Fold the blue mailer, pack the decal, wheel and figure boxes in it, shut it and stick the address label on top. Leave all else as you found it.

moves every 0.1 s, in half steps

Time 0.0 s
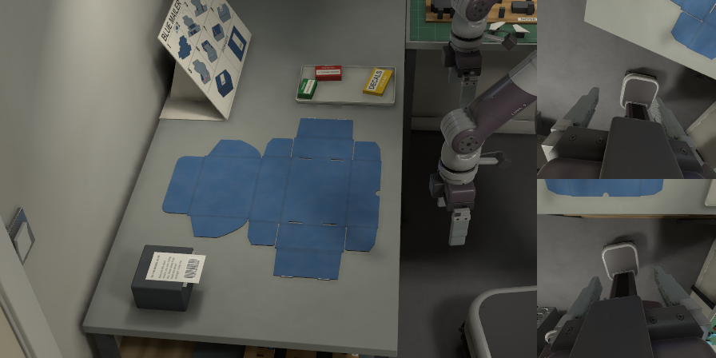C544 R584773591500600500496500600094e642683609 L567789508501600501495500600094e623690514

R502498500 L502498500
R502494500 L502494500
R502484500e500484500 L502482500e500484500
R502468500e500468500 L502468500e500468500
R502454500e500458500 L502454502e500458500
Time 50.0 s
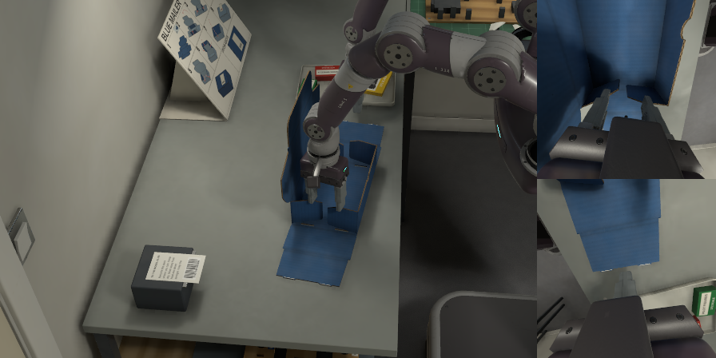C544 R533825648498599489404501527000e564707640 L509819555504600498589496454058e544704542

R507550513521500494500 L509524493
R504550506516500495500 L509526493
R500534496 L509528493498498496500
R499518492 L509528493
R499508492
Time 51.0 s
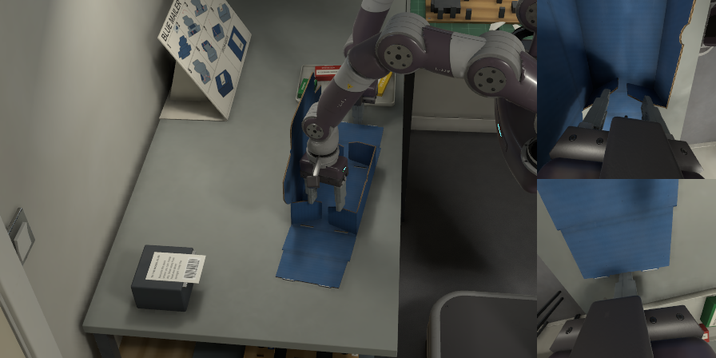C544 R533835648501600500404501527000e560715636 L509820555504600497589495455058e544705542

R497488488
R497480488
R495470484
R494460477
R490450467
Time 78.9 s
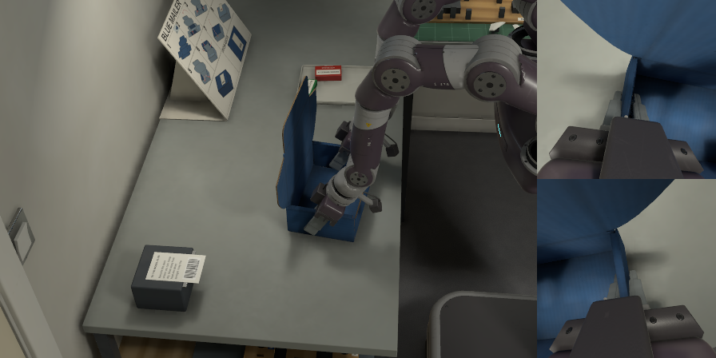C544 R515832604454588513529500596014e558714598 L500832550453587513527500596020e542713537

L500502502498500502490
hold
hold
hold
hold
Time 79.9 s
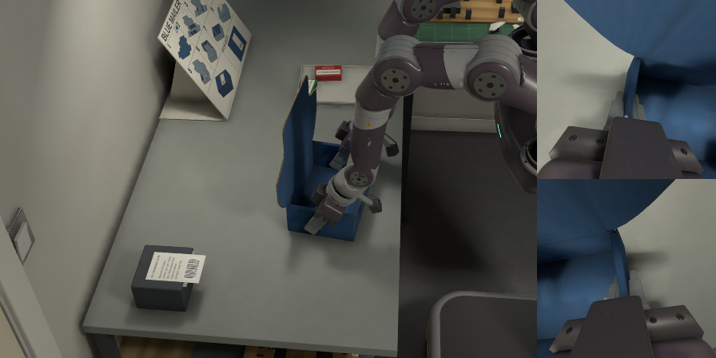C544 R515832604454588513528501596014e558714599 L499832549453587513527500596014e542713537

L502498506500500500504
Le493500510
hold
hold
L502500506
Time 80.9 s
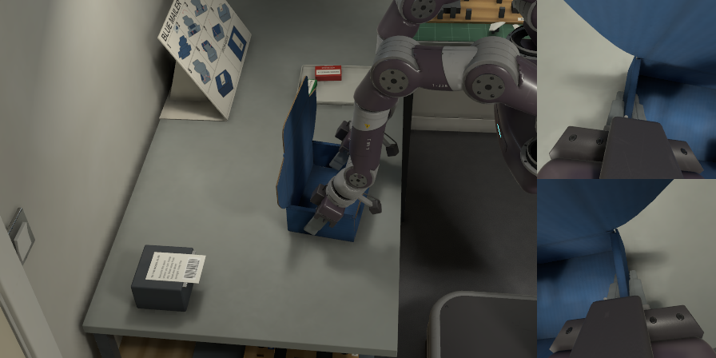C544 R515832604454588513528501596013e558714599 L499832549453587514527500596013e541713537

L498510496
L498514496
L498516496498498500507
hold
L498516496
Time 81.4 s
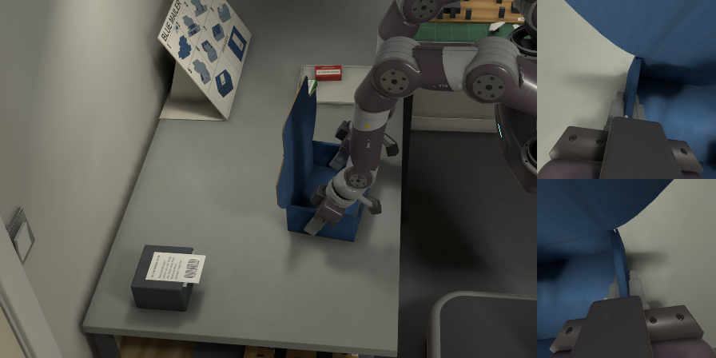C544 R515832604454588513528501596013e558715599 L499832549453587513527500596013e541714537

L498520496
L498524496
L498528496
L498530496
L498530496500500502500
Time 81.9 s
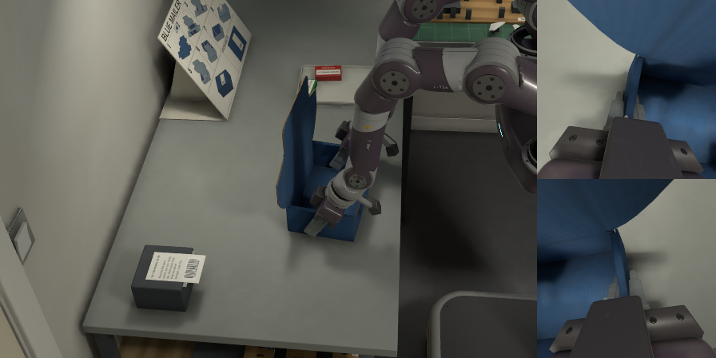C544 R515832604454588513528501596013e558715599 L499834549454588513527500596014e541715537

L498530498
hold
hold
hold
R498502500500500500500 L498502500500500500500
hold
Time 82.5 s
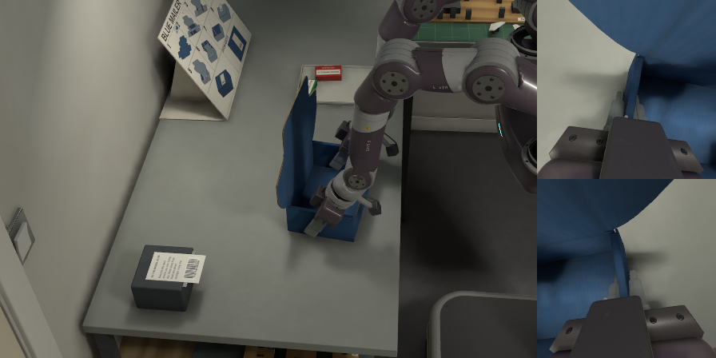C544 R515832604454588513528501596013e558715599 L500834549455588512527500596014e541715537

hold
R502502500
hold
R502498500 L502498500500500500500
hold
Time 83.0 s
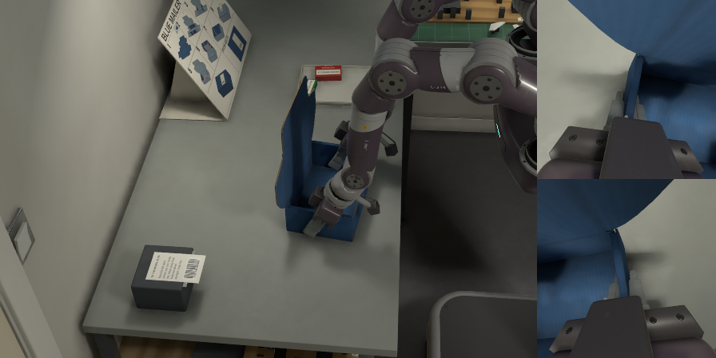C544 R514832604454588513528501596013e558714599 L499834549455589513527500596014e541714537

hold
hold
R502498498500500500510 L502498500500500502510
R502498500500500500506 L502498500500500500505
R504500500500500500504 L502500498500500500504
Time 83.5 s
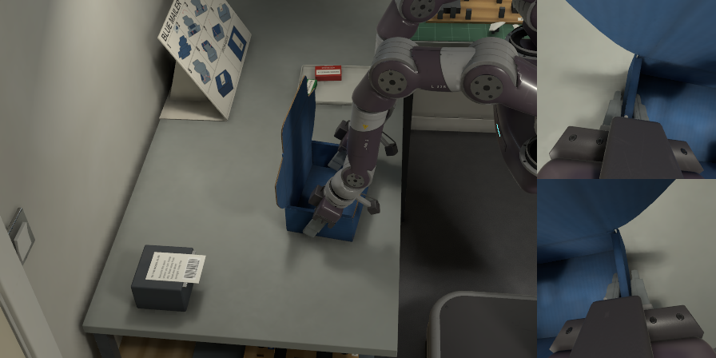C544 R514831604454588513528501596019e558714599 L499833549455589513527500596019e541714537

R504496502498498502500 L502498496500500504500
R506490502496496502500 L502494496500500506500
R508472501492494501500 L506478494
R510456497488494497504 L510456495
R508440501485496481500 L512436495497500492500
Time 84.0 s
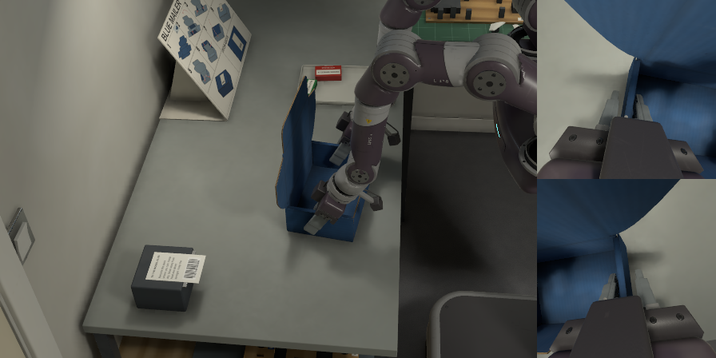C544 R516825604455589505525507597032e561709602 L500827548454588512527501596028e542710536

R508428505487498465500 L510422495494500479500
R504440504488500467500 L506438496493500481500
L502470498
R500494500
Re482496499
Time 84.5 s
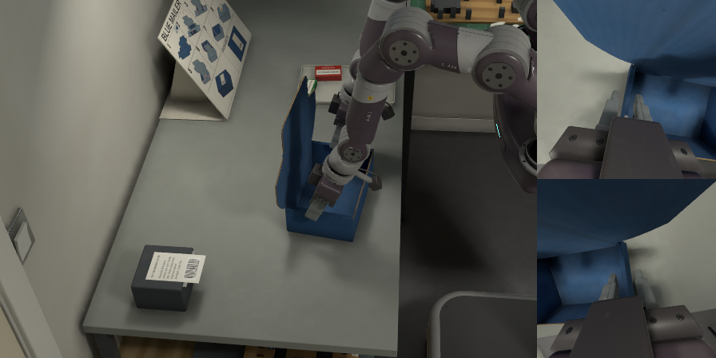C544 R516815605471596499526509596032e561697606 L501817547462592509527501596028e545698535

R504498498500500500505e478494498
R508488505501498492500 L513484491499500492500
R513470519504494478500 L528460476495498484500
R523462538506486472504e502472522 L545450461494496479500
R533464563507468481500 L560456450494494479500
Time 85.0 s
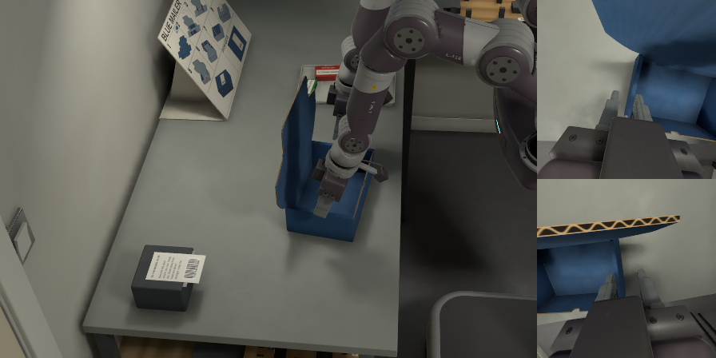C544 R519810610485599501519502598041e558691608 L507810542473596506526501597028e547690533

R543478573505454492504 L573472441495494482500
R548494584500450498500 L579484434495492484500
R547506588498450498504 L582492430495492484500
R549510588498452500500 L582496430495492484500
R551510588500452500505 L582496430495492484500
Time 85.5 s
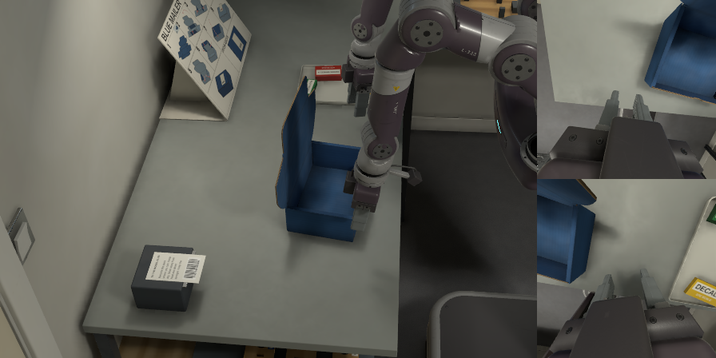C544 R531810632488599494475503597054e565689626 L526806526487599501519502598028e551681524

R552508586500452502500 L584496428497492484500e516486451
R552508586500452502504e527512570 L584496428499494484500
R552510586498450502500e527512572 L588496428499494484500
R550508586498450502504 L575496441499494486500
R549510588500452504500 L545500467
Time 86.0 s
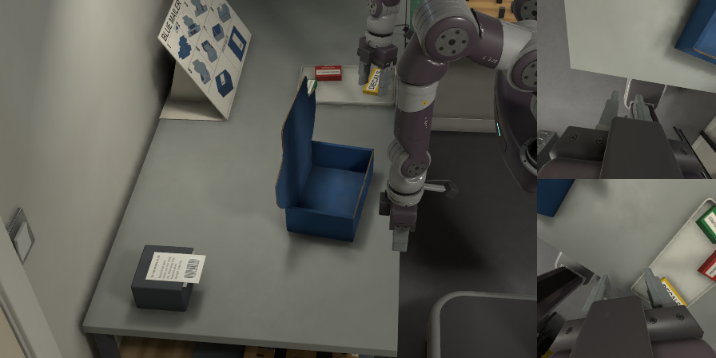C544 R544812655490599487435504576062e574693644 L545804509499600500514500599028e555677511

R549510588500452504504
R549510588498452504500
R549510588498452506504
R549510588500452506500
R543508573500460506500
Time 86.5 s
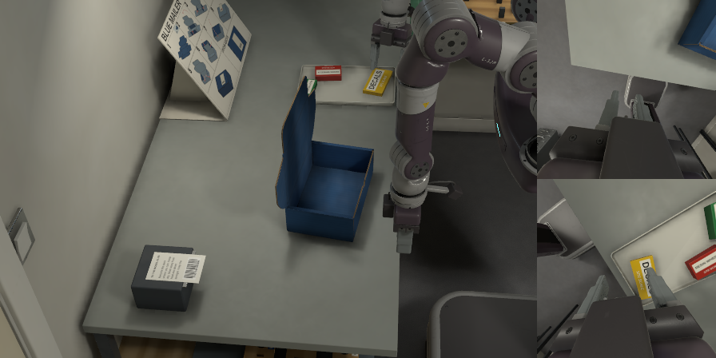C544 R556815678492598480410501543070e584699660 L546804509500600500514500599028e555677510

R525504540500476502500
R509500513502492500500
hold
hold
hold
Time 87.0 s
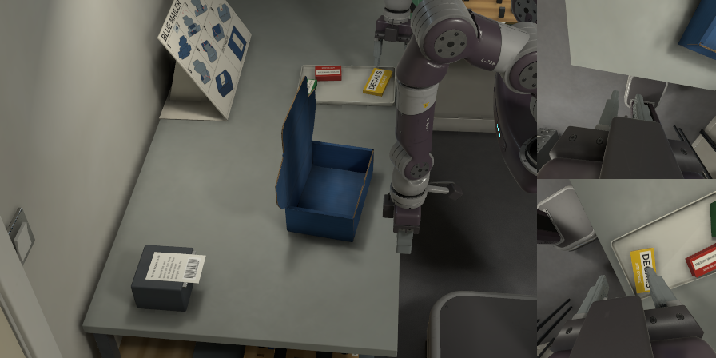C544 R558815681493598480407500537070e586701663 L546804509500600500514500599028e555677510

hold
R504498500 L506498496
hold
L504500496
hold
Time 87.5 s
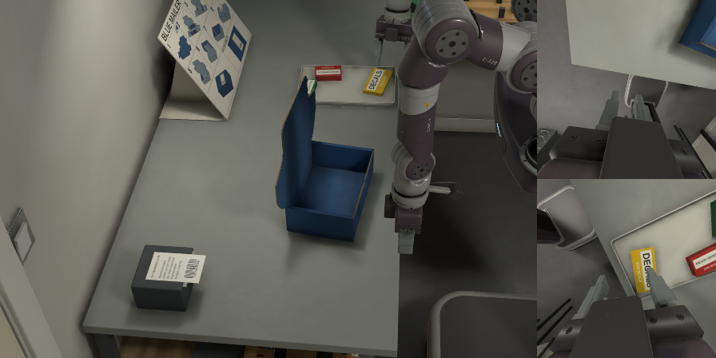C544 R559815681493598480407501537070e586701663 L546804509500600499514501599028e555677510

hold
L502498498
B507502500
B519505500
L498502498 B530507499
B531507499
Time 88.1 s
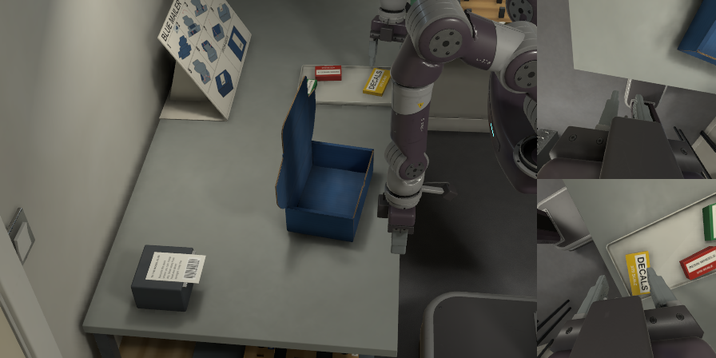C544 R553815681492598480407500537070e579701662 L541804508499600500514501599028e548677509

B523505500
hold
hold
hold
hold
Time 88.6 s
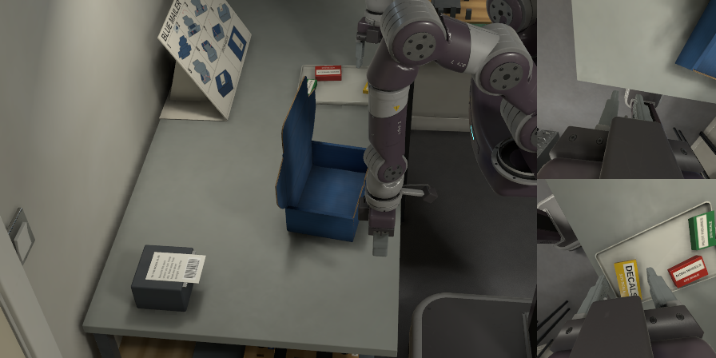C544 R547815680492598480407500537070e574701662 L534804508500600499514501599028e543676508

hold
hold
hold
hold
hold
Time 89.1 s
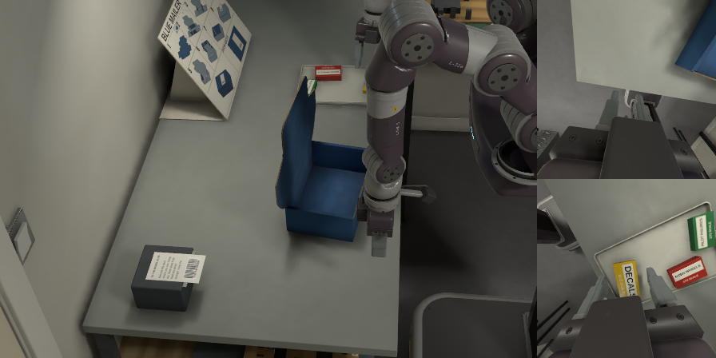C544 R546815680493598480407501537070e573701662 L533804508500600500514500599028e542677508

R502534498
R500570498502502502500
R500576500
R502560500 L500500500
R502540500
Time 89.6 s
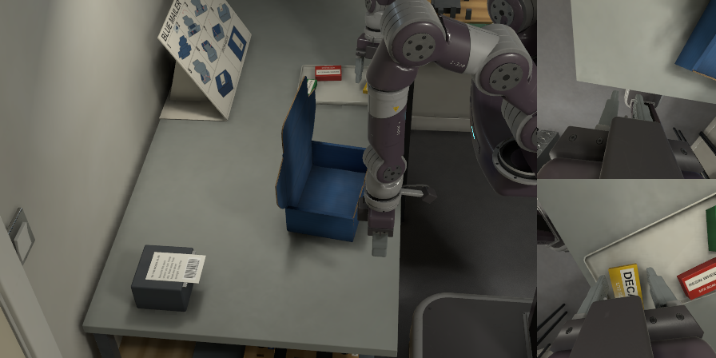C544 R546830681492598480407500538070e571713665 L533804508500600500514500599028e543677508

R502522498502500500488
R502508498
hold
R502498498
hold
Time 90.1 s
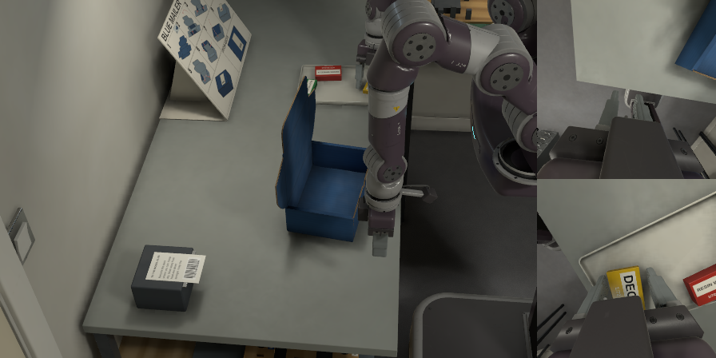C544 R546833680492598481407500538070e571716665 L533804508500600500514500599028e542677508

hold
R502498498500500500493
hold
hold
hold
R502484500
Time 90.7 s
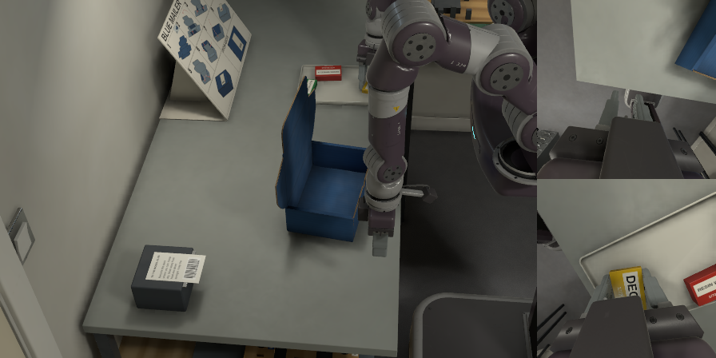C544 R546833680492598481407500538054e571716665 L534804508500600500514500599028e542677508

R500464498
R499434492
R494412479500504500500
R485414457500514498500
R475432434500524496500
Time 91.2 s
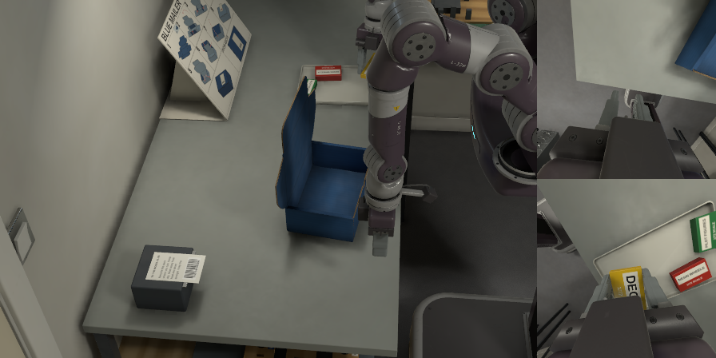C544 R545817676491598482409499542054e572701660 L534804508500600499514501599028e542677508

R468458417500532496500
R467476409500534498500
R465488405500536498500
R465490405502536498500
R465492405504536498500
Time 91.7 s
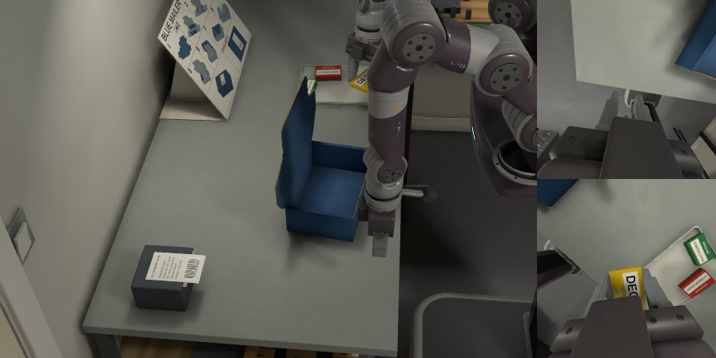C544 R535810654489599488426500567054e565691644 L534804508500600500514500599028e542677508

R465490405506534496500
R463490405508534497500
R465492409510534499500
R471494428508528501500
R480494446504520502500
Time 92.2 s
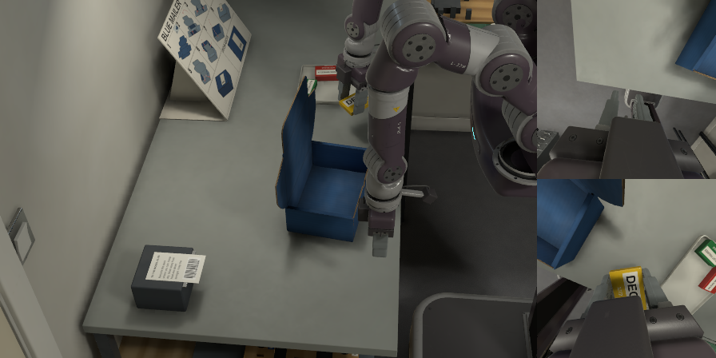C544 R526809631489599499449495586054e555686625 L533804508500600500514500599028e542677509

R483494459502516502500
R485494463502516502500
R481496454502516502500
R473494434498524504500
R466492415494530506500
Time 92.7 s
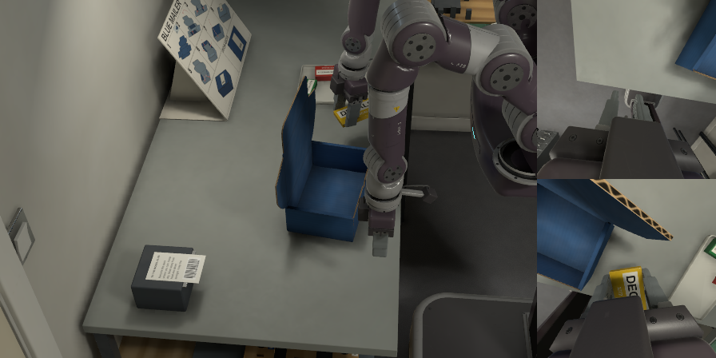C544 R521808618486599501464494593054e548684615 L533804508500600500514500599028e543677509

R463490407492532505500
R461488405492532503500e503506434
R457486402494534504500e503506430
R457488404498534502500e507510428 Le498500500
R459488405502536502500
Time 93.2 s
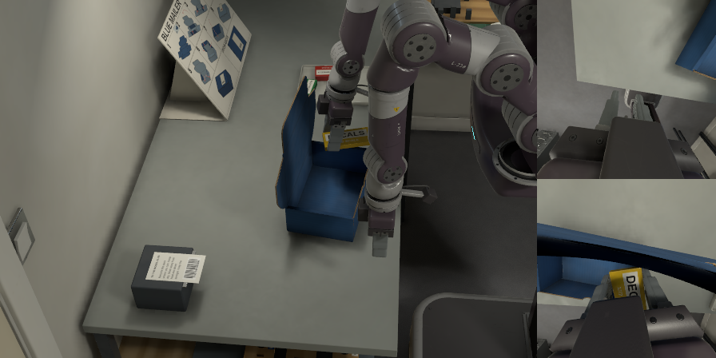C544 R511806594483599500494499600054e548685598 L533804508500600500514500599028e543677508

R465492407502536504500
R467502409498538504500
R470518418498538504500
R475546432498528504500
R482574450498516504500
